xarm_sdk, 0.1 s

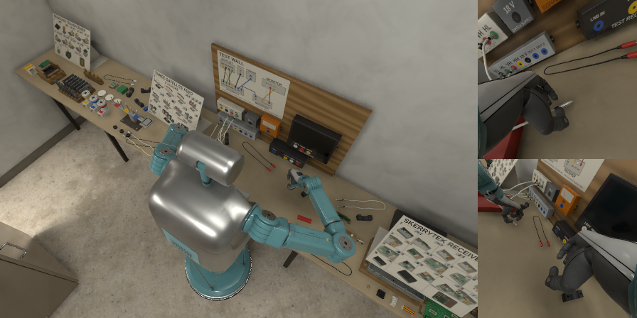R 412 -198 179, -14 22 -96, 84 54 0, 11, tips 18 29 107, 17 66 108, 7 43 74. L 442 135 13, 7 -19 -98, -94 -35 0, 10, tips 17 -30 106, 17 -65 108, 6 -43 74. Base. Camera -267 -345 1418, 45 30 -84, 56 -83 1
right.set_servo_cartesian([411.6, -197.6, 179.2, -179.9, -15.3, 122.5])
right.set_gripper_position(95)
right.move_thumb(17.7, 28.6, 106.8)
right.move_index(17.5, 65.6, 108.1)
right.move_middle(6.7, 43.0, 73.5)
left.set_servo_cartesian([442.5, 135.2, 12.6, -180.0, -11.5, -69.4])
left.set_gripper_position(86)
left.move_thumb(17.1, -29.5, 106.1)
left.move_index(17.4, -65.1, 107.8)
left.move_middle(6.4, -43.2, 74.2)
base.move(0.0, 0.0, 0.0)

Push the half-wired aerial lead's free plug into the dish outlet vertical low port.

right.set_servo_cartesian([411.5, -197.3, 179.3, -179.9, -15.3, 122.5])
right.move_thumb(17.3, 28.6, 106.4)
right.move_index(17.4, 65.3, 108.3)
right.move_middle(6.7, 43.6, 73.3)
left.set_servo_cartesian([443.0, 134.4, 2.6, -180.0, -11.5, -69.4])
left.set_gripper_position(24)
left.move_thumb(18.1, -34.3, 106.1)
left.move_index(18.4, -60.6, 107.8)
left.move_middle(6.4, -43.5, 73.6)
base.move(-0.1, 0.1, 0.0)
